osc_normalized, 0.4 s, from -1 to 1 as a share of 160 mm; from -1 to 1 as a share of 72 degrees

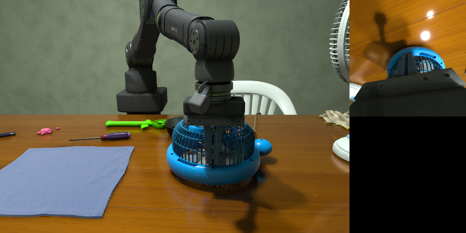R 736 301 80, 0 1 -100, -6 -100 -1, 4. Camera 1200 269 297, -96 -9 -27, -9 100 -2

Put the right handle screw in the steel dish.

[-0.001, -0.001, 0.030, 0.000, 0.000, 0.000, 1.00]
